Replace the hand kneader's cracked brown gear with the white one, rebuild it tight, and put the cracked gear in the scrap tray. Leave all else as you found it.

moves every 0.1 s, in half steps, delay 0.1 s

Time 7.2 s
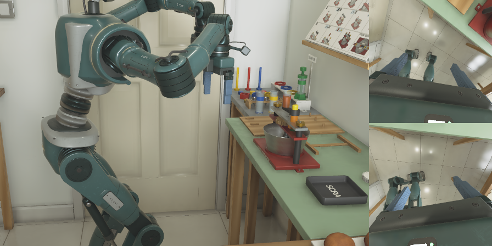C519 R528589560500600500544500410110e498557495 L521585639500600500543500410110e471524696

hold
R500504500 L500504500
R500516500e500516500 L500516500e500516500
R500532500e500534500 L500534500e500534500
R500546500e497540499 L500546500e500544500
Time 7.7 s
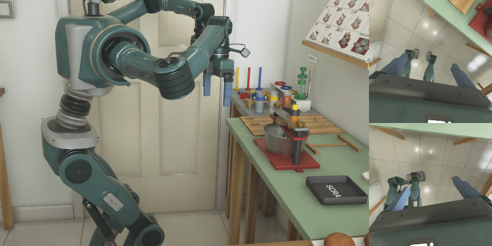C519 R528592560500600500544500410110e497558495 L520587639500600500543500410110e471525696

R500554500e493538497 L500554500e503548501
R500548500e496538498 L500548500e501544502
R500540500e500540500 L500538500e500540500
R500538500e500542500 L500536500e500540500
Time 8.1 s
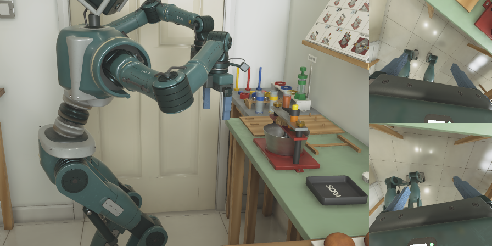C519 R528602560500600500544500410110e497567495 L521598639500600500543500410110e471535696

R500540500e500540500 L500540500e500540500
R500540500e500538500 L500540500e500538500
R500534500e501540502 L500536500e499536498
R500524500e507546503 L500524500e496532498
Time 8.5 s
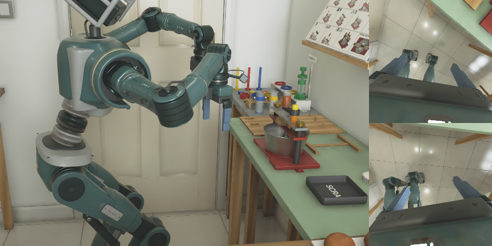C519 R528611560500600500544500410110e497576495 L521607639500600500543500410110e471544696

hold
hold
hold
hold
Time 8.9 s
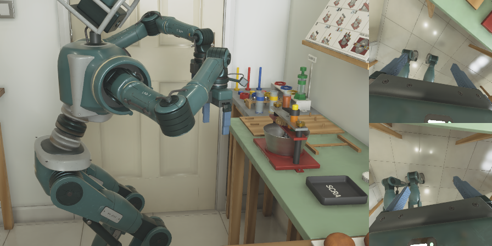C519 R528613560500600500544500410110e498581495 L521608639500600500543500410110e471548696

hold
R500500500500500500460 L495496508500494500497
R500500500500500500460 L487490518500484500489
R500500500500500500460 L477480534500470500500
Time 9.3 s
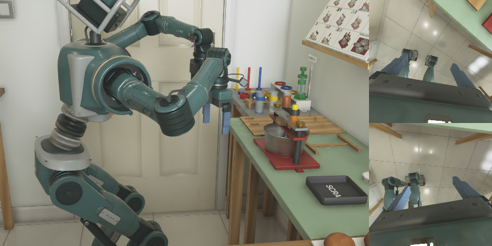C519 R528613560500600500544500410102e498581495 L520608640500600500546500411104e471547696

R500500500500500500460 L467472549500456500489
R500500500500500500460 L458464565500444500500
R500500500500500500460 L452456573500436500487
L450454577498432501500e427464554
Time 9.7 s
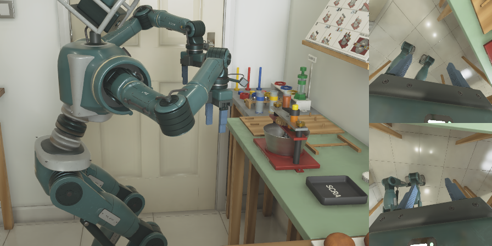C519 R528613560500600500544500410066e498581495 L512601652501600500574500433084e462543705

L448454578499430503486
L448456578501430502500
L450456577501432502486
L450454577501432502500e417484534
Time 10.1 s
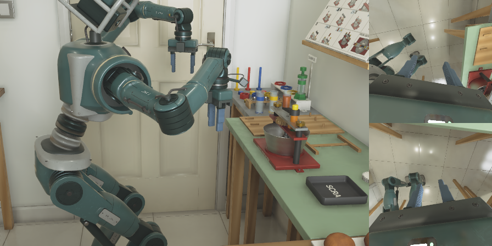C519 R528613560500600500544500410040e497580495 L501591669500600500598500480061e445536716

L451456576501432502490e418486528
L456460569500440500500e428492525
L463468557500450500497
L475478540501464502500
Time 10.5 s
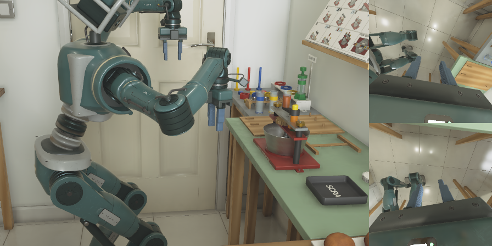C519 R528613560500600500544500410040e498581495 L491582684501600500596499527044e428534723

L485486524501478502500
L493494512
hold
L502500499500500500500
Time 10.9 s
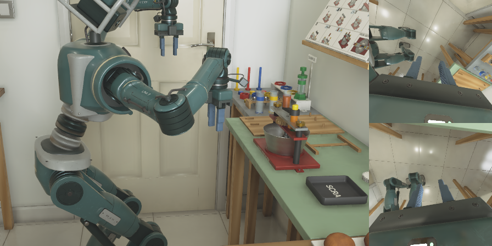C519 R528613560500600500544500410040e497581495 L488580689500600500592500540044e422534725

hold
hold
R499500503
R501500509504500502500
R504500517507502503500
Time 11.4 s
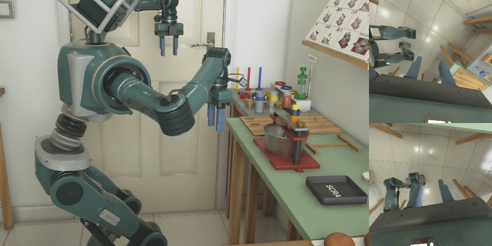C519 R528613560499600501544501410040e498581495 L488580689500600500591500540044e422534725

R505500526510502505500
R505500537513500506500
R505498549516500506500e530522521
R505494556518500510500e533518526
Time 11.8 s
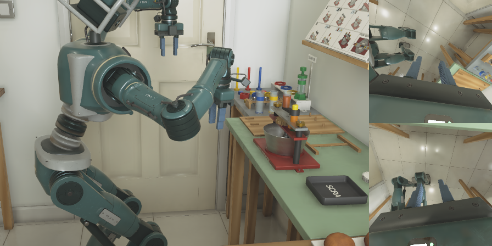C519 R529613567495599509544510411040e502585498 L488580689500600500592500540044e422534725

R504490566518498510500e540516533
R503486574516498511500e548516541
R501480583516496511500e553508554
R497474588515494512500e555500560
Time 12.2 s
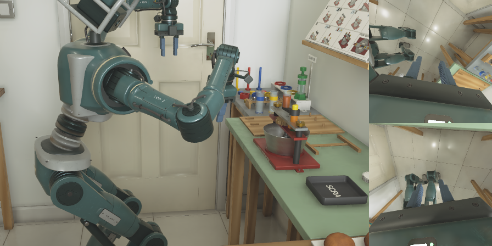C519 R530610582487597521543525413040e511589505 L488580689500600500592500540044e422534725

R492468591512492511500e555486564
R487464591506492510500e555474571
R482460590503492508500e551464572
R478458588499492503500e546452575
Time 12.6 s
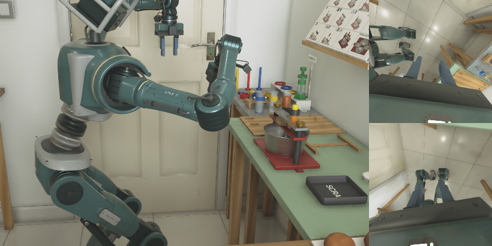C519 R527603602478594526546534418040e523587520 L488579689500600500592500540044e422534725

R476456584496494500500e537440581
R473458577490496499500e528430577
R472462570488498496500e517422575
R473464562487500491500e507420569
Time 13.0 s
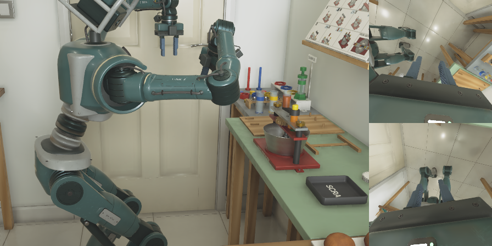C519 R522594619477595520549529418040e531574537 L488580689500600500591500540044e422534725

R475466557486504490500e497418566
R479470549486506490500e488420560
R482474542487508487500e481424552
R484478534489508486500e477430546
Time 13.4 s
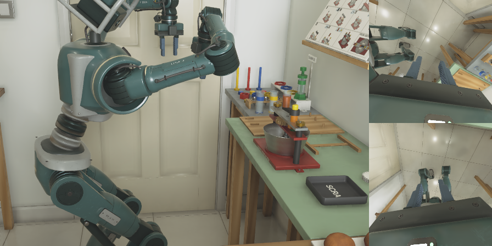C519 R517587631485598509548515414040e531556552 L488580689500600500592500540044e422534725

R488480526489510486500e474440538
R492482521490510488500e476450532
R495488518494508490500e476458525
R497490514496506491500e480466517
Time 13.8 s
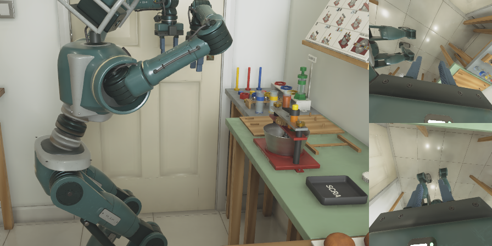C519 R514583637496600502543503410040e525543561 L488580689500600500592500540044e422534725

R500492507496504493500e488480510
R500496504498502497500e493490507
hold
hold
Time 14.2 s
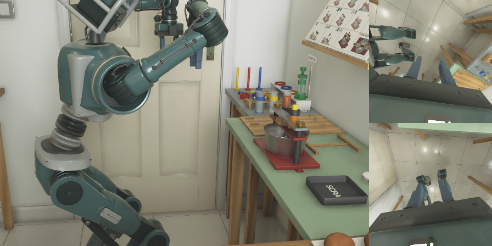C519 R514582638500600500540500409040e522538564 L488580689500600500592500540044e422534725

hold
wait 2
B503497497
B508491493
L502500499 B514485489
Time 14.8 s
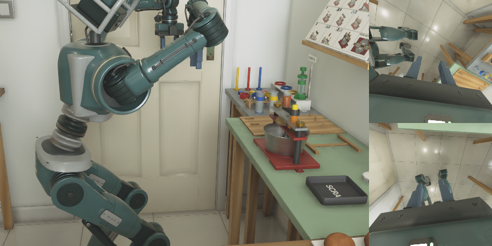C519 R515582637500600500540500408040e523538563 L489579688500600500592500540044e423534725

B518481486
B522477482
B525472479
B528468476
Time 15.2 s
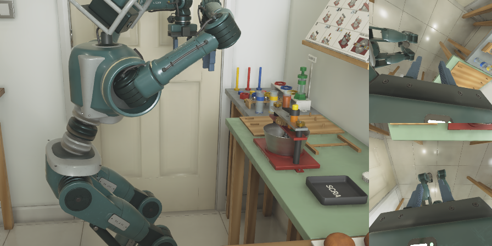C519 R528582628500600500536500407040e531538555 L504579680500600500594500535044e438534721

B531466475
B533465473
R500500500 B533463472
B533463472
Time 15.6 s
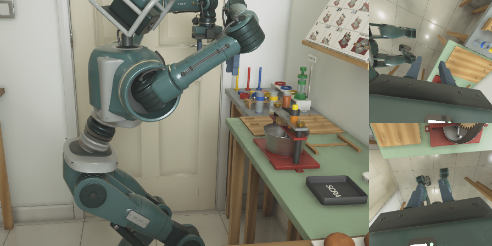C519 R548582612500600500528500404040e545538539 L529580666500600500596500528044e465534711

B533463472
B531465474
B530467475
B527471478
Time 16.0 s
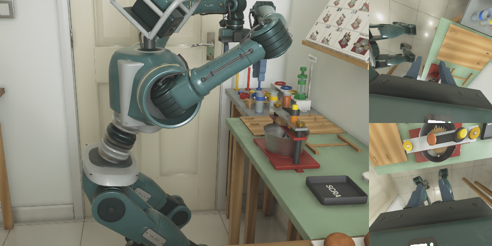C519 R568582593500600500520500402040e558538520 L553580648500600500598500520044e493534699

B524474480
B520478483
B515483487
B511489491
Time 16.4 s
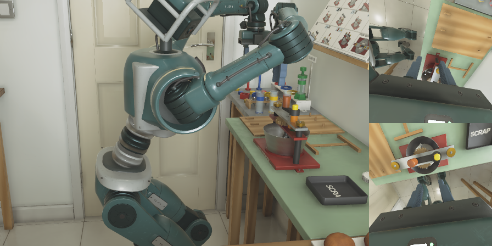C519 R580582579500600500514500401040e567538506 L568580635500600500599500514044e513534688

B506494495
hold
hold
hold
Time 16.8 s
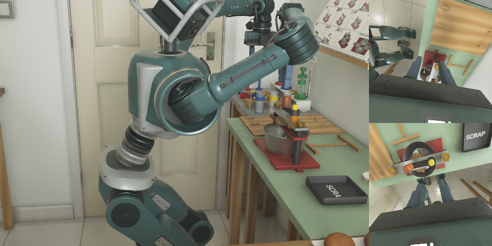C519 R583582576500600500513500401040e569538502 L572580632500600500599500513044e519534685

hold
hold
hold
R508508497
R518520495
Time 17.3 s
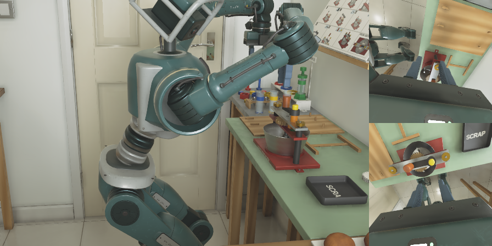C519 R583582576500600500513500401040e569538502 L571580632500600500599500513044e519534685

R534536495
R545550492
R542562492
R529564493
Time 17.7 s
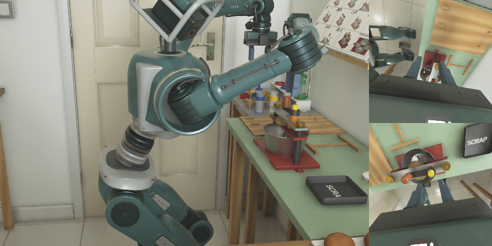C519 R590591574500600500513500401040e572542502 L572580632500600500599500513044e519534685

R514552496
R504534500e503508498
hold
R500502500
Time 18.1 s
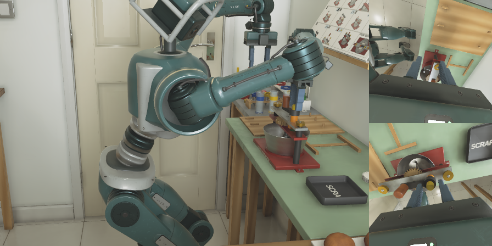C519 R593601574500600500513500401040e574547501 L572580632500600500599500513044e519534685

R500500500
R500500500500500500460
hold
hold
hold
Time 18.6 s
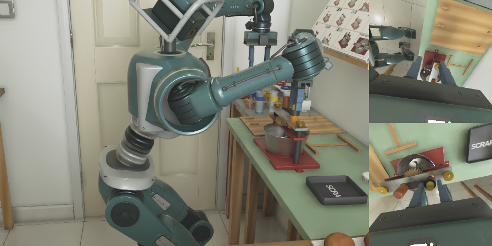C519 R593601574500600500513500401028e574547501 L571580632500600500599500513044e519534685

hold
hold
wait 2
R500494500
R500488500
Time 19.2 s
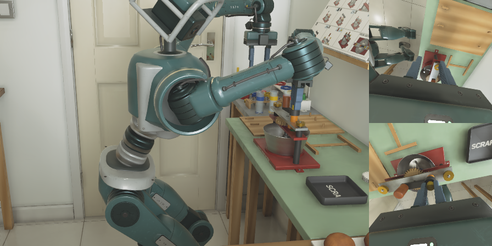C519 R593601574500600500513500401018e574547501 L572580632500600500599500513044e519534685

R500480500
R499476498
R499468498
R498462494
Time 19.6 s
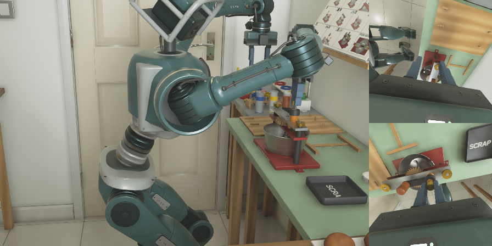C519 R593596574500600500513500401018e574546501 L572580632500600500599500513044e519534685

R498470478
R498486456
R496502431
R493514412e474514419
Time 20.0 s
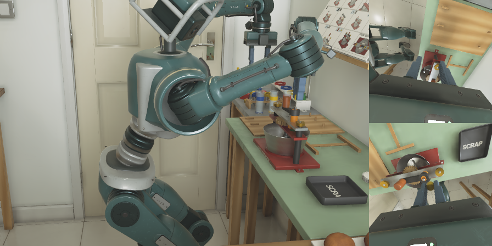C519 R593591567500600500513500401018e572544497 L572580632500600500599500513044e519534685

R493520400e464518411
R494520394
R494520394
R492520396 L502500499
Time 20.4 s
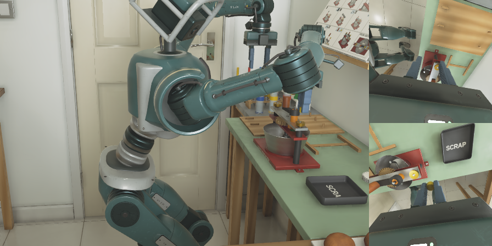C519 R591595545500600500513500401018e565549478 L571580632500600500599500513044e519534685

R491522394 L503502491
R492522396e440538429 L508504476
R493532404 L519508455497500499500
R493546419 L527514435
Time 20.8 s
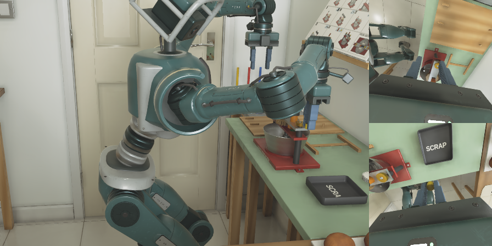C519 R590600522500600500513500401018e553558460 L573580628500600500599500513044e520533683

R498572449 L534518416496500500500
R500592474 L540518403494500499500e556486431
R501602490 L542518402e552488426
R501604497 L540520403494498499500e554496425
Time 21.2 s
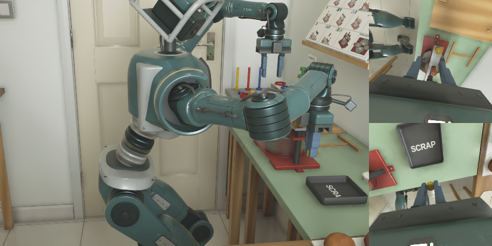C519 R589617512499600500514500401018e545568452 L581584609500600497599500513044e531531672

R500602500 L539520401e551504424
R499596503 L539520406494500499500e547508422
R500578500 L535520418
R500554500 L527520438496500498500
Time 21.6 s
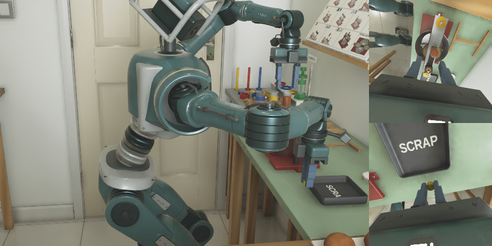C519 R589639512499600500514500401018e546573452 L589588589500600493599501513044e543531655

R500532500 L515526464
R500518500 L507532486
R500514500 L502526496
R500514500 L500514500
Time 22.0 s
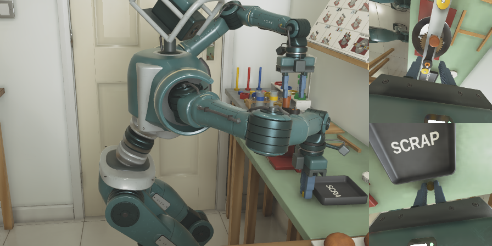C519 R589645512500600500514500401018e547576452 L592594582501600492599500514044e548534647

L500506500
R500512500500502500500
hold
hold
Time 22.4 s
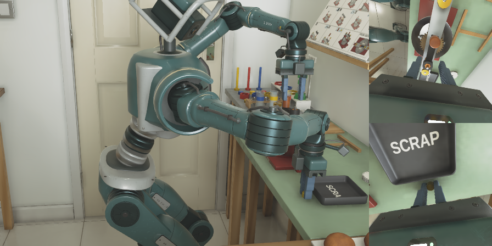C519 R589645512500600500513500401018e547576452 L592595582501600492599500514044e548535647

R500512500500500500500
hold
L503500501
hold
L503500501
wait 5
R500506500 L500510500
R500502500 L499522498500500500496
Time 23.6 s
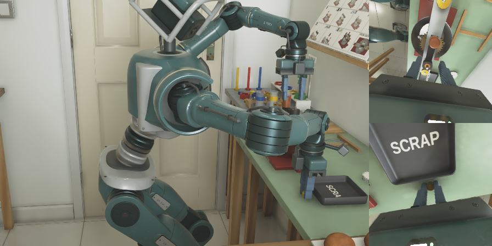C519 R589645512500600500513500401018e547576452 L592595582501600492599500514044e548535648

L499536498
L496542498
L497538499
L500526500
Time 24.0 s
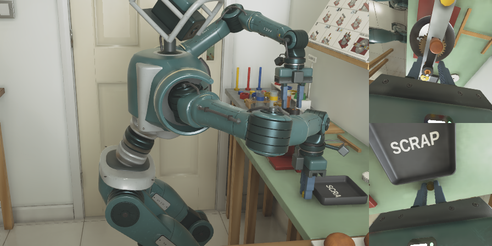C519 R589645512500600500513500401018e547576452 L592603582501600492599500514040e550537648

L502512499
hold
hold
R500502500500500500514 L500500500500500500460
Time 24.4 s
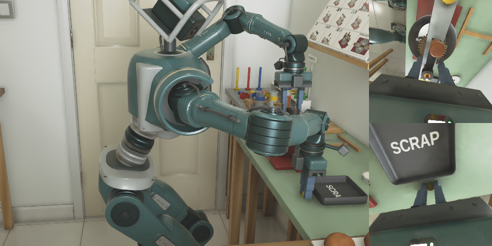C519 R589645512500600500513500401018e547576452 L592606581501600492599500514040e551538648

hold
hold
hold
hold
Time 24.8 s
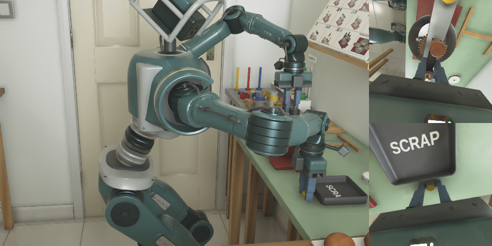C519 R589646512500600500513500401032e547576452 L592606581501600492599500514020e551538648

hold
hold
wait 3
L498500501
hold
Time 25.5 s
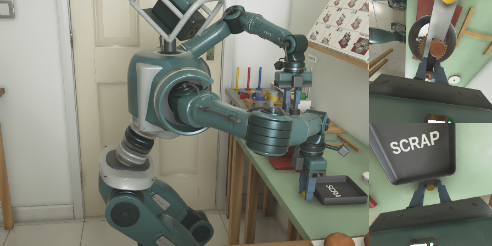C519 R589646512500600500513500401032e547576452 L592606581501600492599500514019e551538648

hold
L500496500504500502500
R500498500 L500490500508500502500
R500486500 L500484500510500501500
R500474500500502500500 L497480499507500500500e493484481
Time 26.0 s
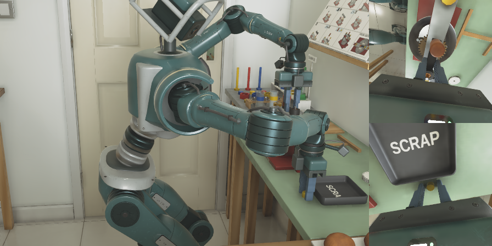C519 R589645512500600500513500401032e547576452 L592605582500600495599500514019e551538647

R499458498500508500500e494486499 L499474498506500501500
R501448497500518500503e494482499 L500470500
R503452493500540500500e490484495 L499462503503502501500
R505458490501566502500 L500458512
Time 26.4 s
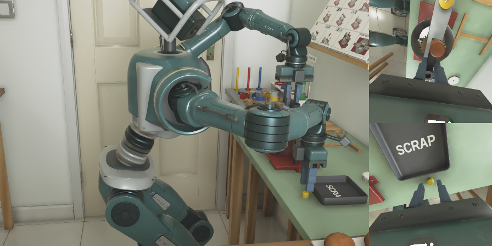C519 R589637512500600500506500400035e545573451 L591599581500600499599500514019e549534643

R507456486501586502500 L498470534
R507452486500598500503 L498486560
R507450486500604500500 L498498589
R508450483501606502500 L497502606
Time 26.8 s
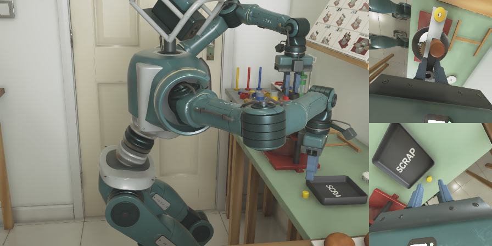C519 R591627509500600500448500414038e543572450 L591593589500600500599500513019e546533649

R508448483499606503500e496484500 L496504612e461506584
R506448484499606503504e497482502 L495504615e458508579
R507448486500604500500e498484501 L496506612e459514576
R509450485500606500500e498486501 L497510614e459520574
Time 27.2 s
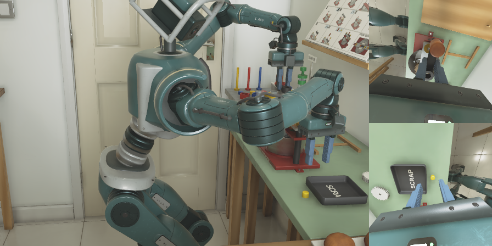C519 R592616506500600500403500477042e542569450 L590594613500600500599500513019e538534667

R507452493498606501500e504482507 L497524611e460528568
R505458508499606503500e512478511 L500538604e465534560
R506468539501606502500 L502556596e471538554
R505476568500608500503 L503568590e475540547
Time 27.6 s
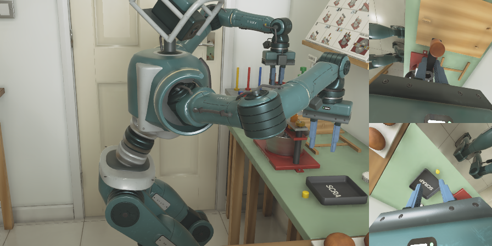C519 R594605505500600500416500554042e543565451 L590599636500600500599500513019e530540682

R503486590498606501500 L504574588e479542542
R501490606499606503500 L505576585
R503490612501606502500 L504578581e484558539
R501490613500608500500 L505582578
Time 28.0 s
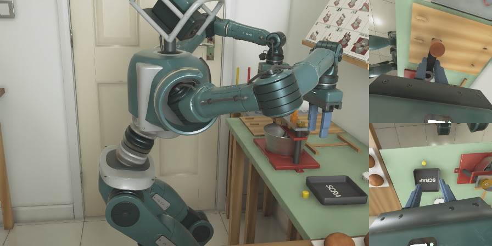C519 R595601523500600500479500598045e553556461 L590614656500600500599500513019e525550692

R501492613500608500500 L504588562
R502492610502606499500e539450587 L503590541
R502494599503594501500e527454583 L501578521e503546512
R501496583501580502500 L500556507
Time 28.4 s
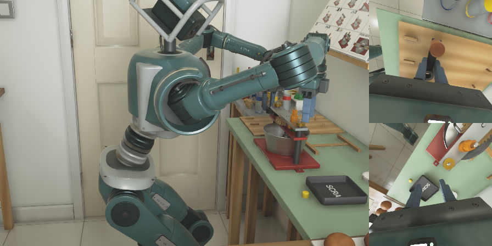C519 R595600548500600499556500583045e563545479 L591633669499600500599501513019e524561697

R501508557500556500500 L501536502
R501520531502530499500 L502520499
R500520512503512501500 L499514498
R500512504500504500500 L499512498
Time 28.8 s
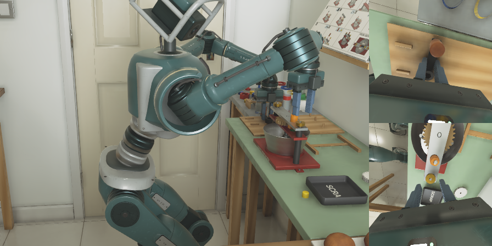C519 R595601561500600500586500552045e567540491 L591643670500600500599500513019e525566698

R502506499 L500512500
hold
hold
hold
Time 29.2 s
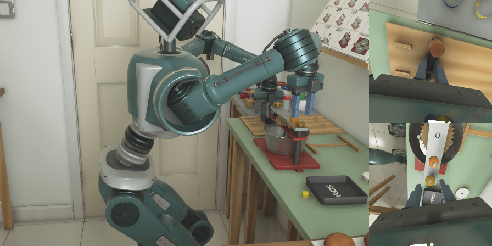C519 R595603561500600500587500550045e567540491 L591643670500600500599500513019e525567698

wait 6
R502502503
hold
hold
hold
L499506498
L499502498498500501519
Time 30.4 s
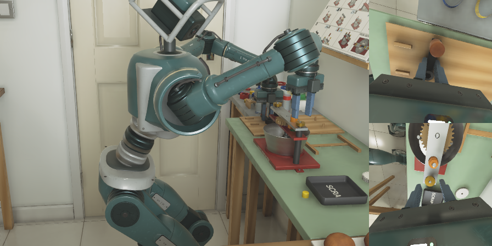C519 R595603561500600500587500550045e567540491 L591643670500600500599500513019e525567698

hold
L500500500
hold
L500496500
